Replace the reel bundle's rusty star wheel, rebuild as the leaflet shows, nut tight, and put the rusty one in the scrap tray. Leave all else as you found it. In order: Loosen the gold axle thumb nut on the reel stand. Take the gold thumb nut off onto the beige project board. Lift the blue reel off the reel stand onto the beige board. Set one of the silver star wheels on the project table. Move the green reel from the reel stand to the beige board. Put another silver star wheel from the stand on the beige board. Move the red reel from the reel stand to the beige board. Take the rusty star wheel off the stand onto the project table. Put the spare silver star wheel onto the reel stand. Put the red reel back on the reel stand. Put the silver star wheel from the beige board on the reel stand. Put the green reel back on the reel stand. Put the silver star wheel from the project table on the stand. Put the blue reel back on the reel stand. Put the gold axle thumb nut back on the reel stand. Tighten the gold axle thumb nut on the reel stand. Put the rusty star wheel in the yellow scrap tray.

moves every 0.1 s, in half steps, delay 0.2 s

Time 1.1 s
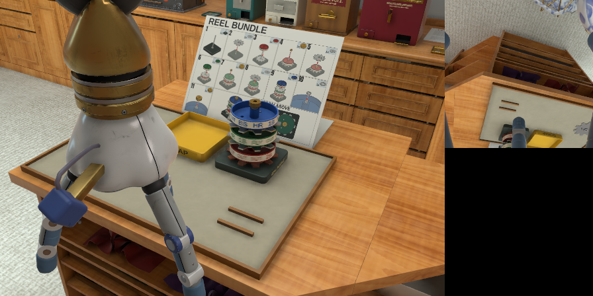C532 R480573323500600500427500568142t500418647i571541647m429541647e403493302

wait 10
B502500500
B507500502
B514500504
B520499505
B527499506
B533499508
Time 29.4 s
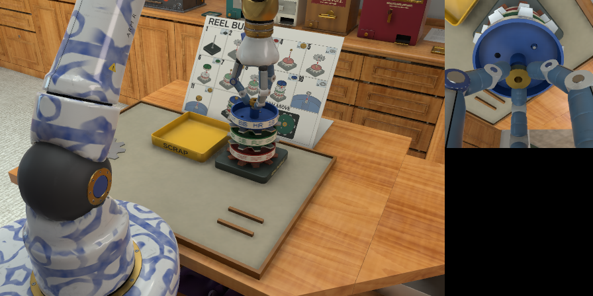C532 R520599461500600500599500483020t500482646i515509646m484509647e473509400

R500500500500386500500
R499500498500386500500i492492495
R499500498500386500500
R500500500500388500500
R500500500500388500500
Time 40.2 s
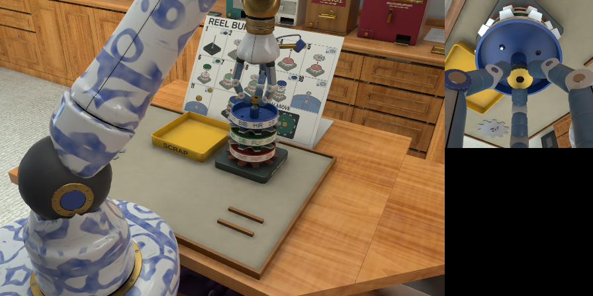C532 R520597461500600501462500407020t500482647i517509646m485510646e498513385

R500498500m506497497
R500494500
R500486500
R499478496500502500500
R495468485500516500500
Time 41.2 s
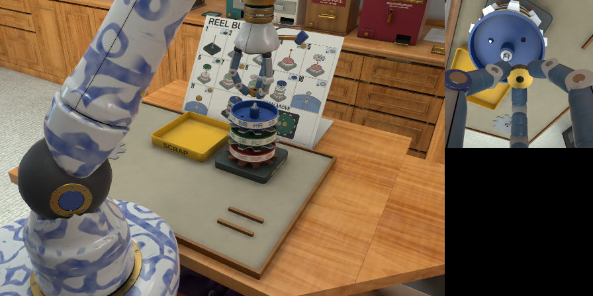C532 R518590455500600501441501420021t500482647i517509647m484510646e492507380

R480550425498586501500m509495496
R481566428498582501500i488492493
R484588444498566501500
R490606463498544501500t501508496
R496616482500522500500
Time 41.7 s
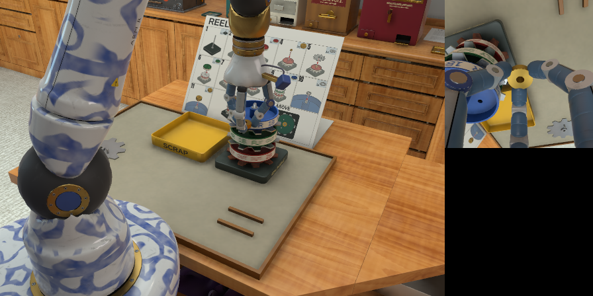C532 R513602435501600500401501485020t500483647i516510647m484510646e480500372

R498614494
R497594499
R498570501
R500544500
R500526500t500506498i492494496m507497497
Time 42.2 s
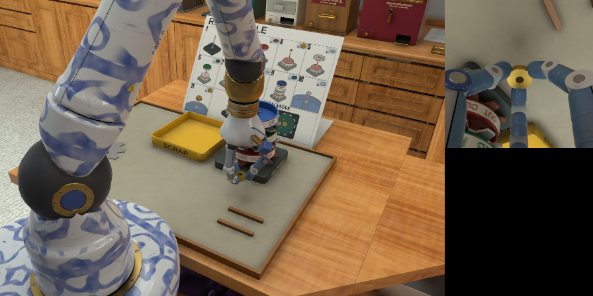C532 R512630430500600500400500506020t500483646i516509646m484509646e491507380

R500512500t500502499i497498499m503499499
R500502500t500499500i501500500m499500500
Rt500499500i501501500m499501500
Rt500498500i501501500m498501500
Rt500498500i502501500m498501500
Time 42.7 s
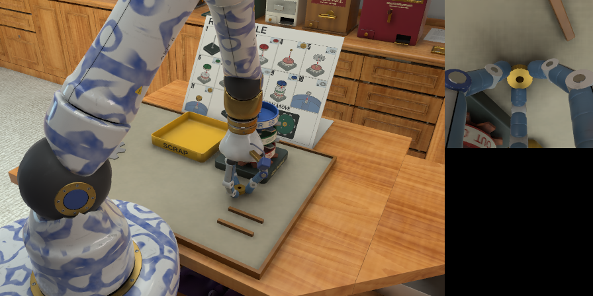C532 R512637430500600500400500506022t500481647i517510647m483509646e494510384

Rt500494500i505503500m495503500
Rm496502500
Ri503502500m497502500
hold
hold
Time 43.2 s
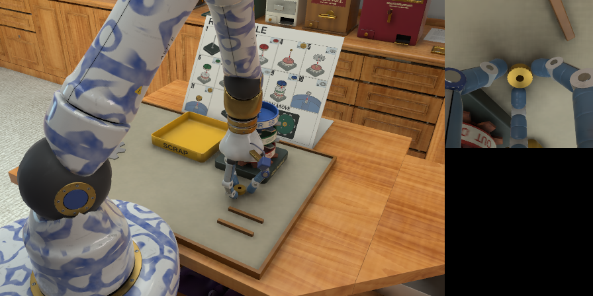C532 R512637430500600500400500505032t500476647i521513647m479512646e493510384

R500498500
hold
R500498500
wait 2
R500486500
R500466500
R500436500
R500412500
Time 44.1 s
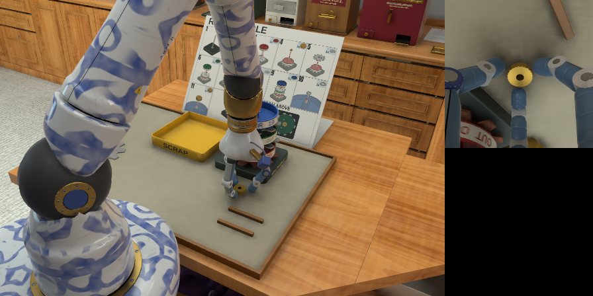C532 R512636430500600500400500505035t500475647i522513647m478513646e493509383

R500388500
R501372502t500498500i502501500m498501500
R502370506499506503500t500492500i507503500m493504500
R506378517499514503500t500487500i511506500m488507500
R513402548499534503500t500483500i515508500m485509500
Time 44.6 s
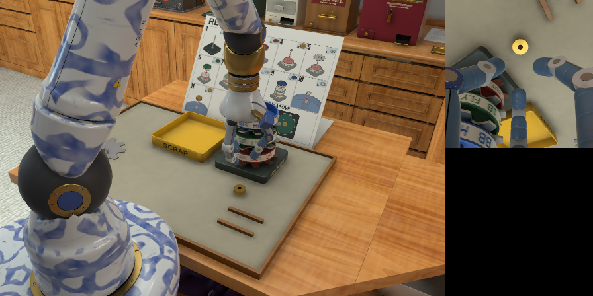C532 R512611430501600500400501505035t500474647i522513647m478513646e480500372

R523428579500556500500t500482500i516509500m484509500
R531458601501572502500t500482500i517510500m484510500
R531484608501578502500t500482500i517510500m483510500
R526514594500570500500t500482500i517510500m483510500
R520534574501554497500t500484499i514508499m485508499
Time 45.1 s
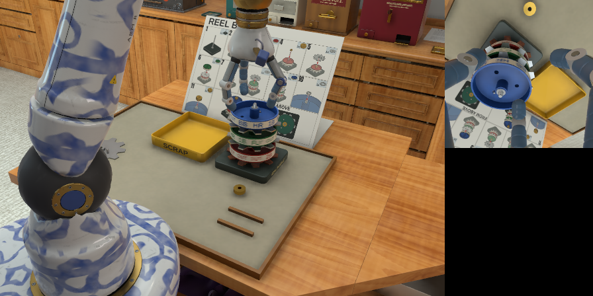C532 R516588445500600500409500542079t500451647i541524647m459524647e480501376

R512540542502532499500
R506534517502514499500
R503520503m498501500
R500508500
hold
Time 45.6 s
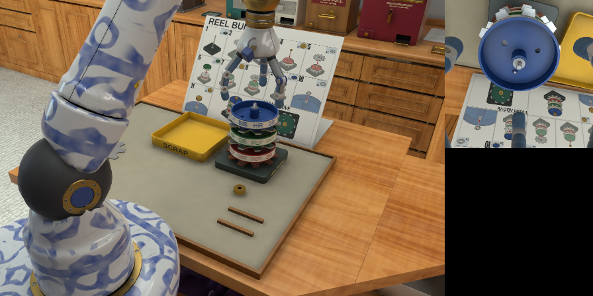C532 R520595461499600500433500574122t500430646i559534646m440534646e488509389

hold
R500512500
R500526500
R500536500
R500538500
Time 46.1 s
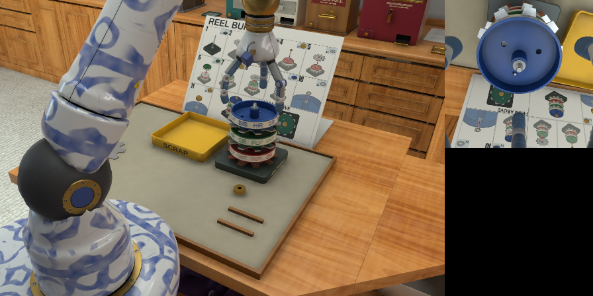C532 R520597461500600501433500575123t500430646i560535646m439535646e488510390

R500530500
R500518500t500505500i497498500m503498500
R498508501t500507500i495497500m505497500
R498504501m505497500
R500502500t500503500i495497500m505497500
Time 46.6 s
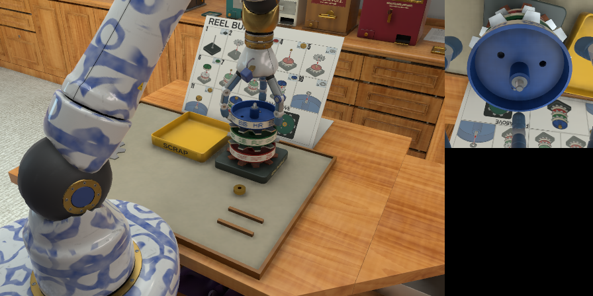C532 R520605461500600500433500575122t500431646i560534646m439535646e490511391

Ri495497500m505497500
Rt500501500i495497500m505497500
Rt500502500i495497500m505497500
Rt500503500i499500500m501499500
Rt500504500
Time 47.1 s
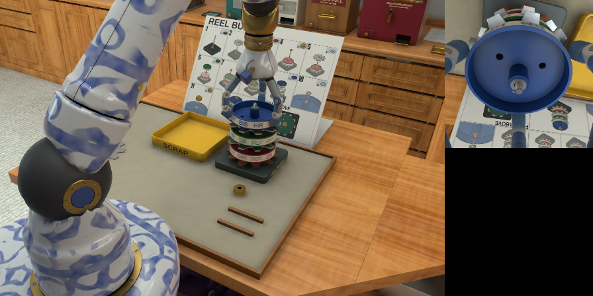C532 R520605461500600501433500575108t500437646i553531646m447530646e490512392

Rt500501501i496498501m504498501
Rt500504501i490494501m509495501
Rt500507501i486491501m514492501
Rt500509500i485491500m515492500
Ri486492500m514493500
Rt500509500
hold
R499498498
R499492498
R500482500
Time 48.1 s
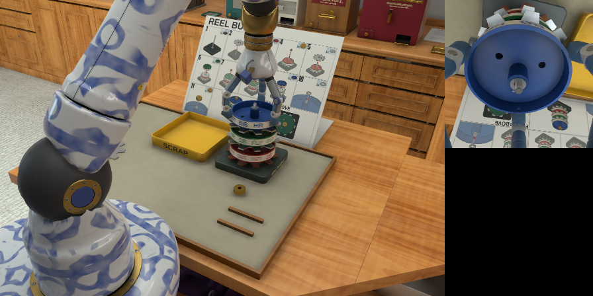C532 R520605461500600501433500575103t500439647i552529647m449529647e490512392

R502468499
R502458499
R499452498
R500458500
R500468500
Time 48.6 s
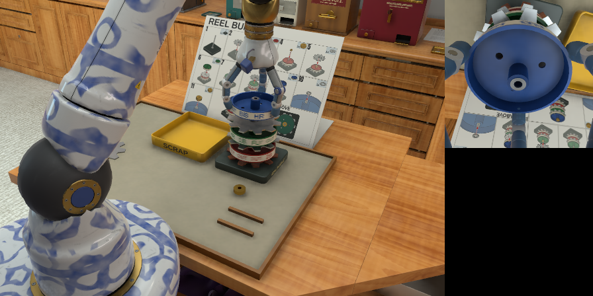C532 R520598461500600501433500574103t500439647i552529647m449529647e489510390

R500484500
R500492500
hold
hold
R491500492
